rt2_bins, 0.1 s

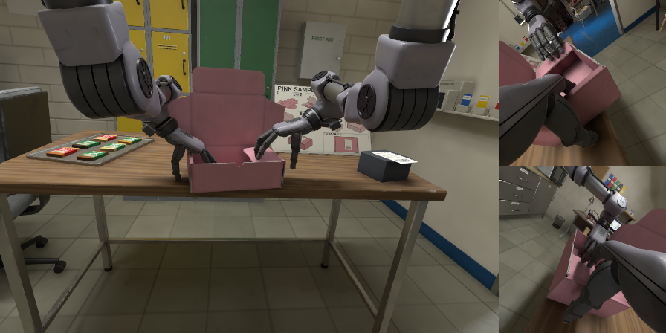R 427 -143 873, -1 27 -96, 0 96 27, 94, tips 15 -8 124, 25 101 125, 5 101 125, -16 101 122, -39 98 106. L 429 93 816, 0 -3 -100, -8 100 -3, 68, tips 15 -9 124, 24 -86 125, 5 -98 125, -14 -86 121, -36 -86 109. Base. Camera -268 18 1097, 94 -12 -33, -10 -99 6

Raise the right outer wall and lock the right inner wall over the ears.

0 129 127 128 127 128 135 9 128 128 128 128 128 128 128 128 128 128 128 128 128 128 128 128 128 128 128 128 128 79 128 128 128 128 128 128 128 128 128 128 128 128 128 128 128 128 128 128
